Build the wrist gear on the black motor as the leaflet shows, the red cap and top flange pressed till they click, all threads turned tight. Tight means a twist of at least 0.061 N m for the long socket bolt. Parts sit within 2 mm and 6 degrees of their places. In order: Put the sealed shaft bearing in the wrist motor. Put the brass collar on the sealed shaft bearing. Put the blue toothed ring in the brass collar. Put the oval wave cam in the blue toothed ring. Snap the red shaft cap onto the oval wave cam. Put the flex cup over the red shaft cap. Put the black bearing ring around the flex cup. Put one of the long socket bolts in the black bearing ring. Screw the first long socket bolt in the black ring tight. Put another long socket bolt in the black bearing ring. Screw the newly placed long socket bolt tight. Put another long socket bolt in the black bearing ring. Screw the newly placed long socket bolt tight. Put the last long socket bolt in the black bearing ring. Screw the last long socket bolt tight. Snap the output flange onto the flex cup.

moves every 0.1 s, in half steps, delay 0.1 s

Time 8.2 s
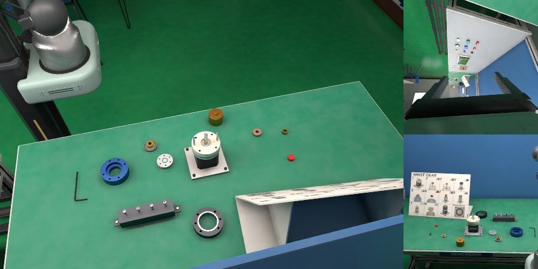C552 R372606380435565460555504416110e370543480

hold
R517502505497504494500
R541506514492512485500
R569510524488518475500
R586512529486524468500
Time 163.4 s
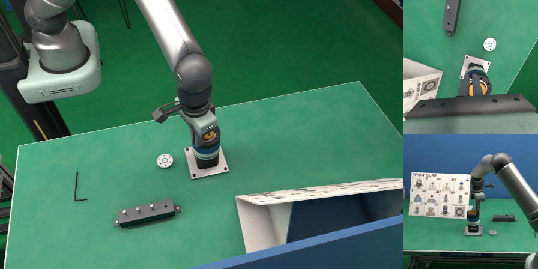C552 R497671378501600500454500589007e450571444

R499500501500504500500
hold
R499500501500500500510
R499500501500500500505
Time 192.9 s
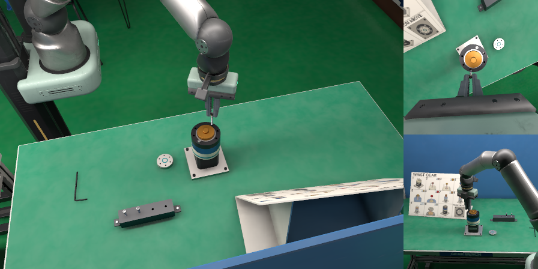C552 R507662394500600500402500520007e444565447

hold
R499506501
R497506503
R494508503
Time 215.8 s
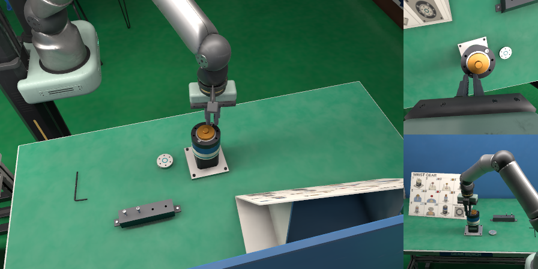C552 R506671394500600500400500499007e446567444

R508500497500608500500
R507500496500612500500
R505500494500612500500
R505500494499604499500
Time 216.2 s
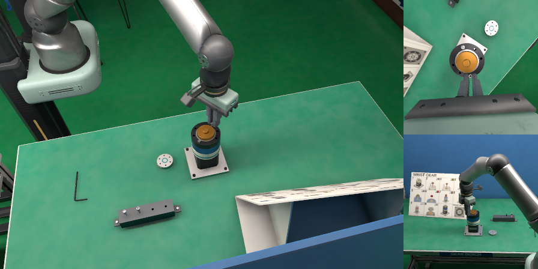C552 R508671394500600500431500572007e451570449

R503500497499564499500
R501500499500512500510
R499500501500454500505
R496500504500410500500
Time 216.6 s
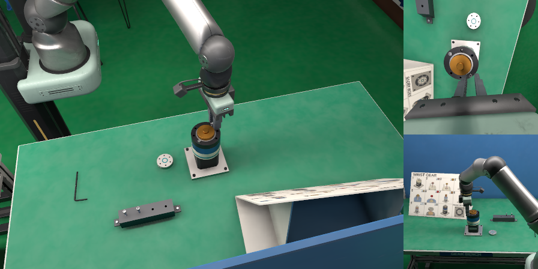C552 R508671393500600500457500590017e453572452

R495500506500392500500
R496500504500390500500
R493500502500388500500
R493500502500396500500
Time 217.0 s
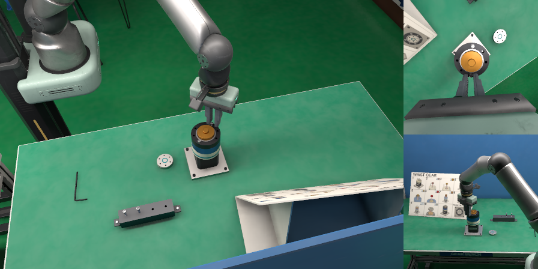C552 R507671394500600500404500530012e449569448

R496500502500438500500
R500500500500488500488
R503500500500544500500e504502504
R507500498500590500500
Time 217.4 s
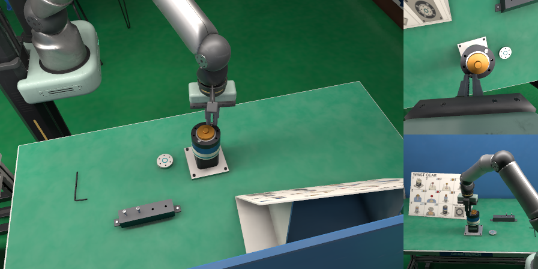C552 R506671394500600500400500498007e446567445

R508500497500608500500
R507500496500612500500
R505500494499612499500
R505500494499604499500
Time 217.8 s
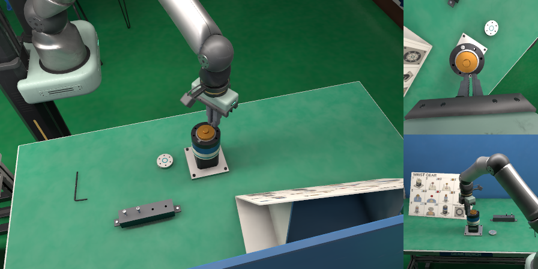C552 R508671394500600501431500573007e450570449

R503500497500564500500
R501500499500512500510
R499500501500454500505
R496500504500410500500
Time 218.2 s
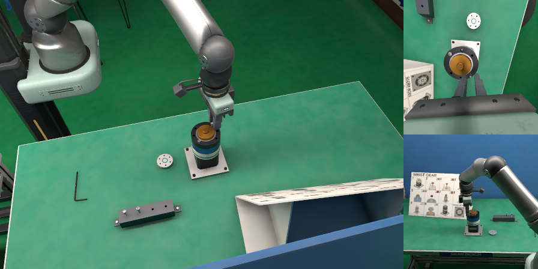C552 R508671393500600500450500586012e452571451

R495500506500392500500
R495500506500388500500
R493500502500388500500
R493500502500398500500
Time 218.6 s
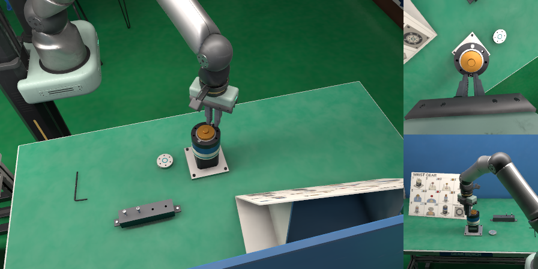C552 R507671394500600500404500529012e449568447

R496500502500438500500
R500500500500478500500
hold
hold
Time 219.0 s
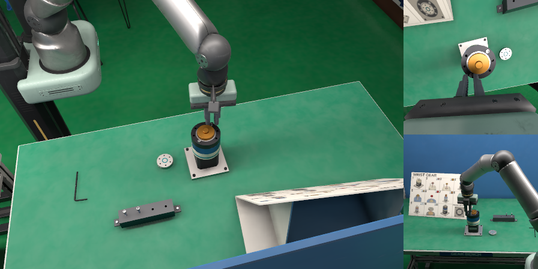C552 R506671394500600500400500490012e446567444

R503500500500550500488
R506500500500596500500
R508500500500610500500
R508500497500612500500
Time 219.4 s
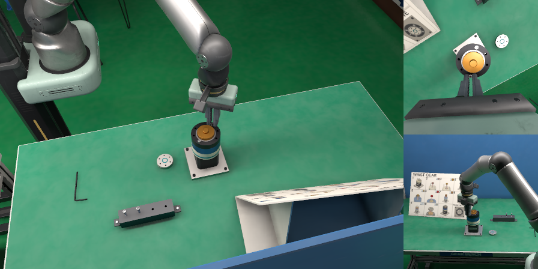C552 R507671394500600500407500537007e448568447

R507500496500612500500
R507500496499602499500
R504500498499562499500
R503500500499514499510
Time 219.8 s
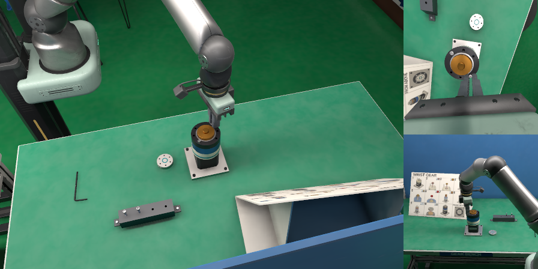C552 R508671393500600500460500592007e453571452

R500500503500456500505
R497500506500408500500e477486472
R494500503501390499500
R494500503501388499500
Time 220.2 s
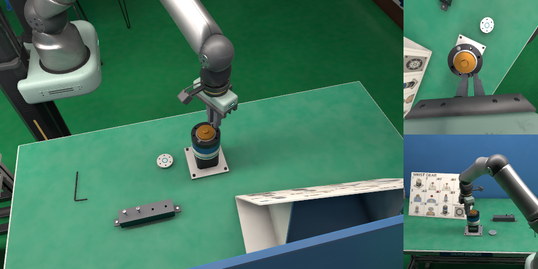C552 R508671394500600500425500566012e451570450

R493500504500390500500
R493500502500398500500
R497500500500436500500
R500500500500486500488
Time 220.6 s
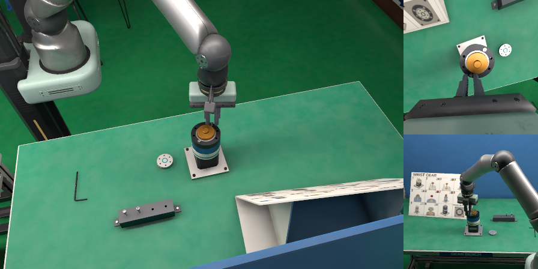C552 R506671394500600500400500495012e446567444

R503500500500546500500
R507500498500592500500
R508500497500608500500
R507500496500610500500
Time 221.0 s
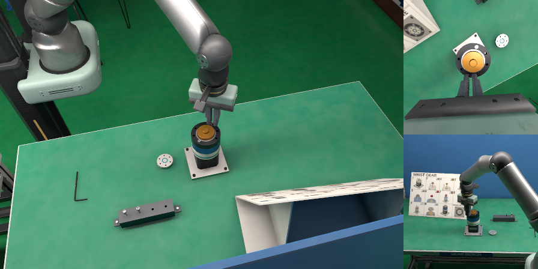C552 R507671394500600500411500547007e449569448

R505500494500612500500
R505500494497604500500
R503500497497564500500
R501500499500514500510
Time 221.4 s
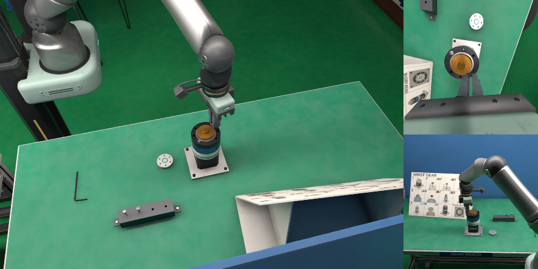C552 R508671393500600500463500593007e453571452

R499500501500454500505
R496500504500408500500
R495500506500392500500
R494500503500390500500
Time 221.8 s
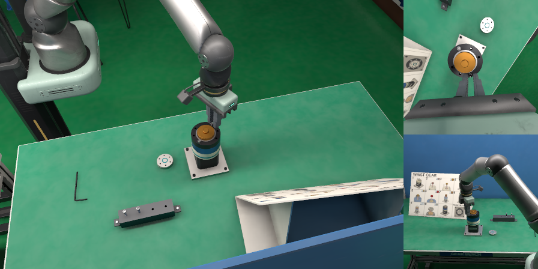C552 R508671394500600500425500567012e451570450

R493500504500390500500
R493500502500396500500
R496500499500436500500
R500500500501488501488
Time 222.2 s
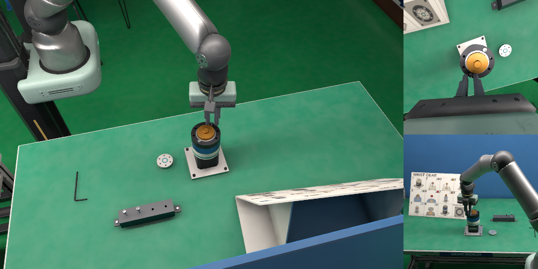C552 R506671394500600500400500492012e446567444

R504500501501544501500
R507500498500590500500
R507500498499610499500
R508500497499612499500
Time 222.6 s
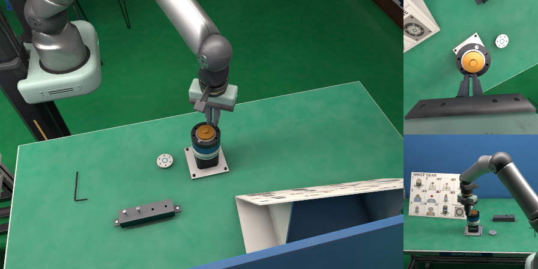C552 R507671394500600500407500536007e448568447

R507500496500612500500e520512519
R505500494500604500500
R503500497499562499500
R501500499499512499510
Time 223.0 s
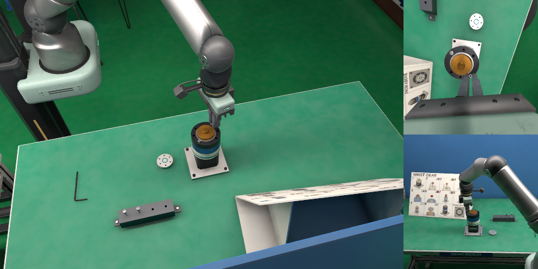C552 R508671393500600500461500592007e453571451

R500500503500456500505
R496500504500410500500
R493500504500392500500
R494500503500388500500
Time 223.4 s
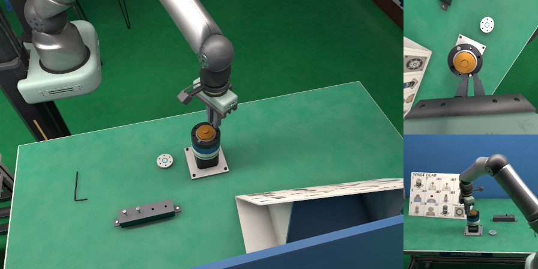C552 R508671394500600500426500567012e451570450

R494502503500388500500
R493500502500398500500
R494500500500436500500
R500500500500486500488
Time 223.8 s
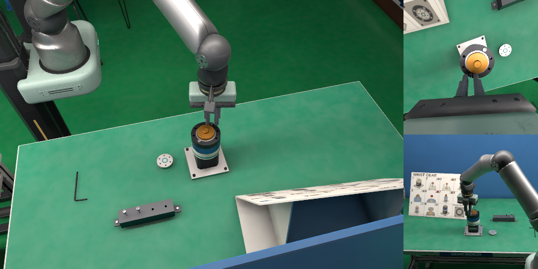C552 R506671394500600500400500492012e446567444

R503500500500546500500
R507500498500592500500
R508500497500608500500
R507500496500612500500
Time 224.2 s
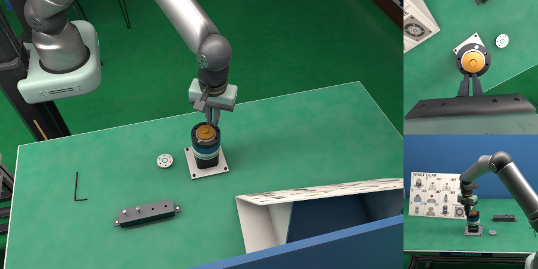C552 R507671394500600500407500537007e448568446

R507500496500612500500
R505500494500602500500
R503500497500562500500
R501500499499514499510
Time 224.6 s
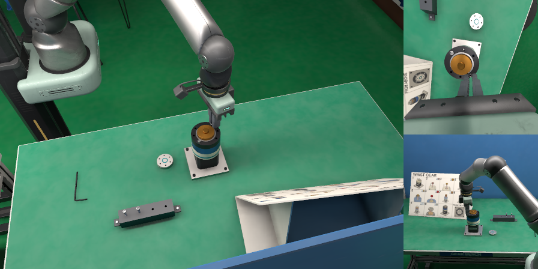C552 R508671393500600501460500592007e453571452

R499500501500456500505
R496500504500410500500
R496500504500392500500
R495500506500388500500
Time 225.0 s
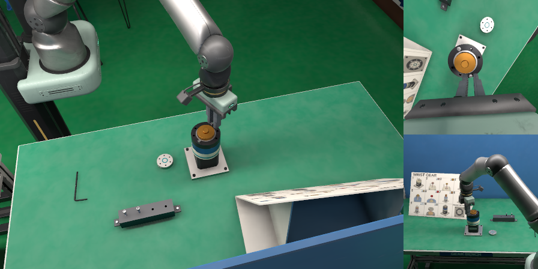C552 R508671394501600500426500567012e451570450

R492500503500388500500
R492500500500396500500
R497500500500436500500
R500500500500488500488
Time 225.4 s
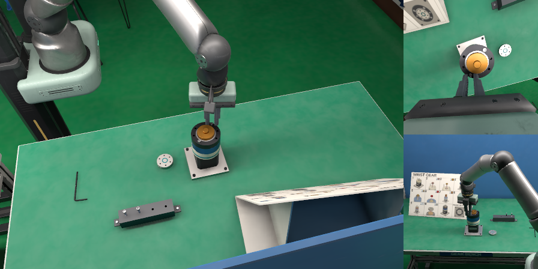C552 R506671394500600500400500494012e447567445

R503500500500546500500e506502505
R507500498500590500500
R507500498500608500500
R508500497500612500500
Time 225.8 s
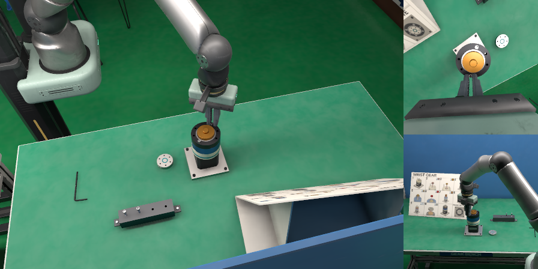C552 R507671394500600500407500537007e448568446

R507500496500612500500
R505500494500604500500
R503500497500562500500
R501500499497520500500
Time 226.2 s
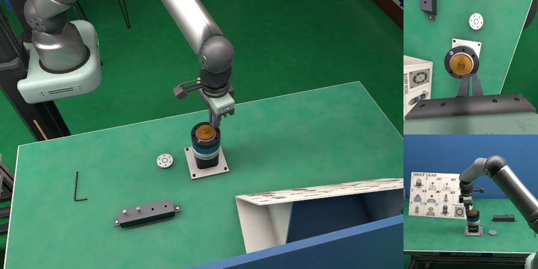C552 R508671393500600501461500592007e453571451

hold
R500500500500500500500
R501500501500492500510
R500500503500452500505
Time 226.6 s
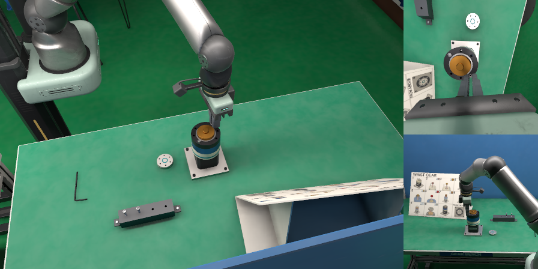C552 R508671393500600500463500593007e453571452

R496500504500408500500
R492500503500392500500
R493502504500390500500
R494500503501390501500
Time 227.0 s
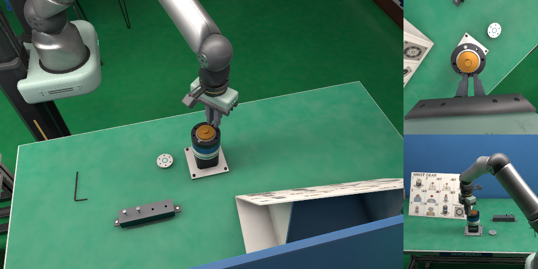C552 R507671394500600500408500540012e449568448

R494500500501396501500
R497500500500436500500
R499500501500486500488
R503500500500546500500
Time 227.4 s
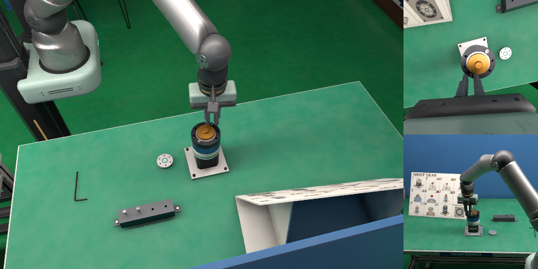C552 R506671394500600500400500492009e446567444

R507500498500592500500
R508500497500608500500
R507500496500610500500
R505500494499612499500e518512519
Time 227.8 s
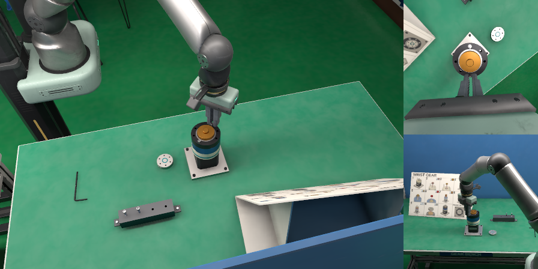C552 R508671394500600501423499564007e451570449

R505500494499604499500
R503500497499564499500
R501500499500514500510
R500500503500454500505
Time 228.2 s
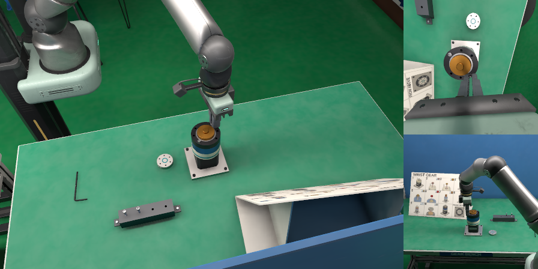C552 R508671393500600500463500593007e453571452

R497500506500408500500
R495500506500392500500
R494500503500388500500
R493500502500388500500
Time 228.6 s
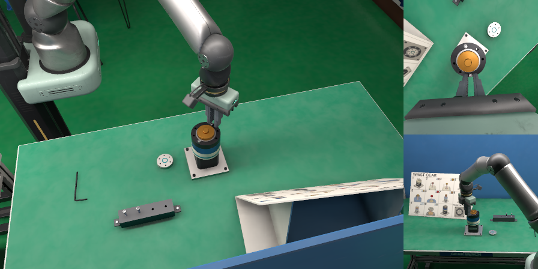C552 R508671394500600500413500549012e450569449

R493500502500398500500
R496500502500438500500
R500500500500486500488
R503500500500544500500
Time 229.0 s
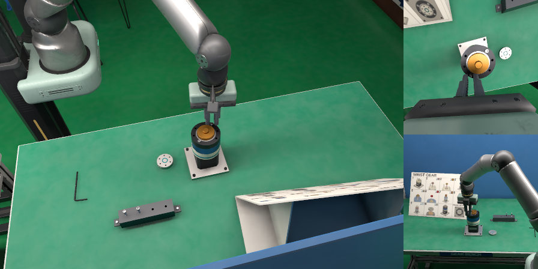C552 R506671394500600500400500493008e446567444

R507500498501592499500
R508500497501608499500
R507500496500612500500
R505500494499612501500
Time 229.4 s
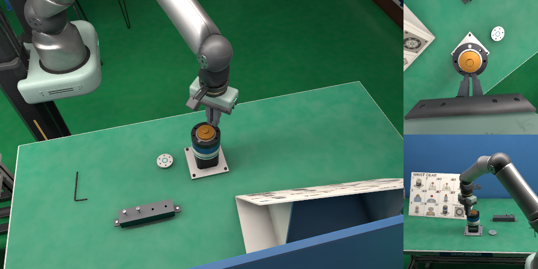C552 R507671394500600501417500556007e449569448

R505500494497602500500
R503500497499562499500
R501500499500514500510
R499500501500456500505
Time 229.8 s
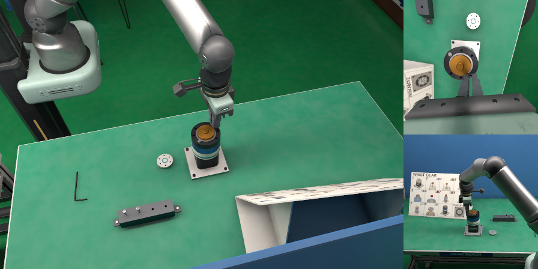C552 R508671393500600500463500593008e453572452

R496500504500408500500
R495500506500390500500
R496500504500390500500
R493500502500390500500
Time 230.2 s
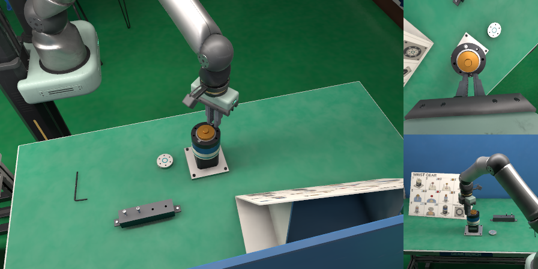C552 R508671394500600500413500549012e450569449

R493500502500396500500
R496500502500436500500
R500500500500488500488
R503500500500546500500
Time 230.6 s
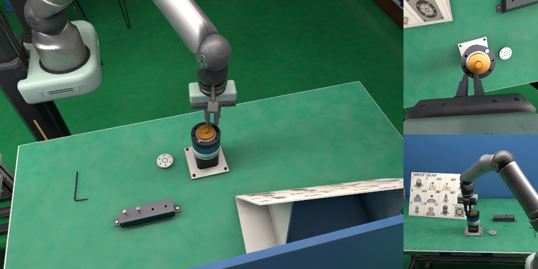C552 R506671394500600500400500492010e446567445

R507500498500590500500e515506514
R507500498500608500500
R507500496500612500500
R507500496500612500500
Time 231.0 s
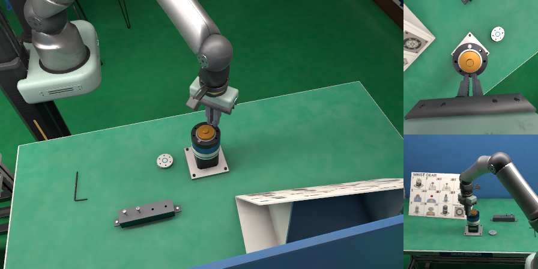C552 R507671394500600500417500556007e449569447

R505500494499602499500
R503500497499562499500
R501500499500514500510
R499500501500456500505
